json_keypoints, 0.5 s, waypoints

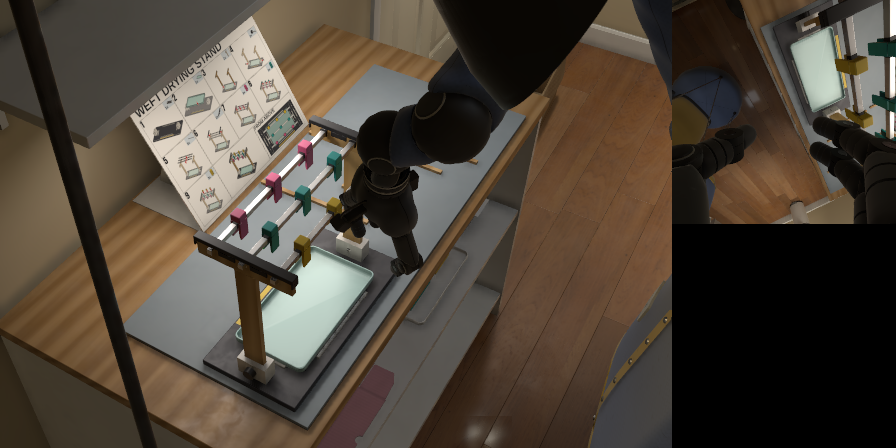R 543 82 390, 9 -26 -96, 82 -53 22, 60, tips 0 -42 177, 15 40 178, -15 40 178. Base. Camera 248 908 1318, 29 -64 -71, -91 -41 0
{"arm": {"points": [532.0, 113.3, 505.2, 510.2, 103.3, 381.1, 575.7, 61.3, 398.6], "thumb": [0.0, -41.9, 176.8], "index": [15.2, 40.3, 178.1], "middle": [-15.2, 40.5, 178.1]}, "base": [0.0, 0.0, 0.000]}

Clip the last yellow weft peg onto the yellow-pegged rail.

{"done": true}
